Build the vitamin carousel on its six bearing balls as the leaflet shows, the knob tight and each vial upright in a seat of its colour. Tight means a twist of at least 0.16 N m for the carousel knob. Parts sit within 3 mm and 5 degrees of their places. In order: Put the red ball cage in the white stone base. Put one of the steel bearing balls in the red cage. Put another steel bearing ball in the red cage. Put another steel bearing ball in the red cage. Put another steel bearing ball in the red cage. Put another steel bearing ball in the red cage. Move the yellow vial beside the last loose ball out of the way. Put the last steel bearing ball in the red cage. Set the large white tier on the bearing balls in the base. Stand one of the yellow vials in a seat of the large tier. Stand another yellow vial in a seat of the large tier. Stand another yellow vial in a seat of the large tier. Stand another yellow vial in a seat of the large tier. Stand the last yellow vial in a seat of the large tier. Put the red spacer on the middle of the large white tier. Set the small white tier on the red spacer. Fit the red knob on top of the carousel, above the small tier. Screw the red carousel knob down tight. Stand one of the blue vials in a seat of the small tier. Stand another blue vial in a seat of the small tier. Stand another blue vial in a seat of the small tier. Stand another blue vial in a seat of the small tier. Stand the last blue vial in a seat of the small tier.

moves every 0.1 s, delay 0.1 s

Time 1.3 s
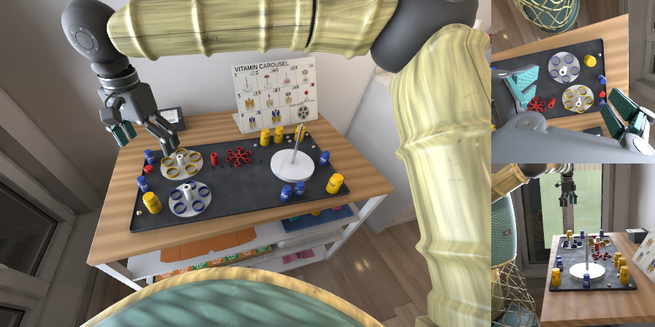C545 R442575340500600501404500527112e563515335

hold
R503500504500503499500
R508500512500508499500
R513500519501512498500
R516500523501515497460
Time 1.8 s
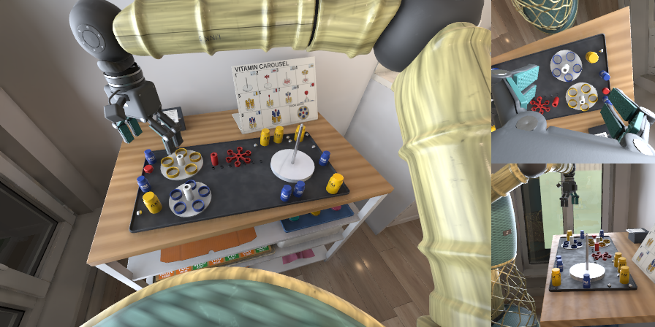C545 R445575343501600501406501535112e564515334

R516501524501517497460
R517504524502518497460
R517506524502517496460
R515508523501517496471
